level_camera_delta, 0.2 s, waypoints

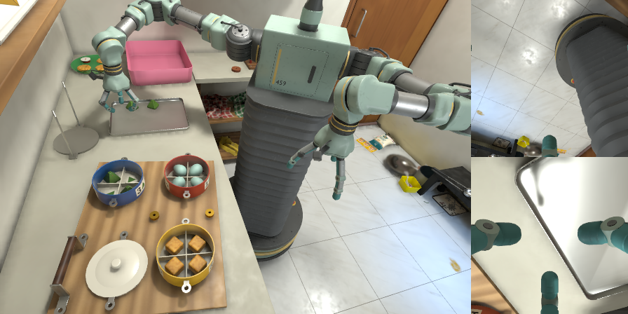R -383 610 868, 0 100 0, 67 0 75, 56, tips 0 -36 137, 31 18 137, -32 19 138. L 285 494 486, 0 100 0, -97 0 23, 142, tips 0 82 147, 71 -41 147, -71 -41 147. Base. Camera 732, 7 69 72, 99 -10 0

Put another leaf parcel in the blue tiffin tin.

R495505564500515500499i500500500m500501500 L500500500500500500500 B500500500
